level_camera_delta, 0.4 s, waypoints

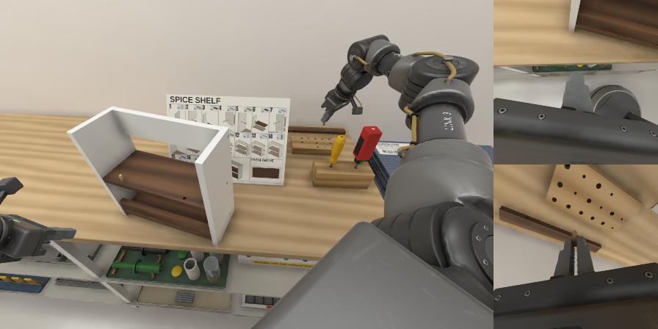R 319 425 747, -14 93 32, -80 8 -59, 6. L -408 431 244, 17 85 50, 95 0 -32, 0. Base. Head -38 42. Camera 560, 0 67 74, 100 0 0

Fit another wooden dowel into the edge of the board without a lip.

R420430490511432485494 L500500501500500499501 B500500500 E504500
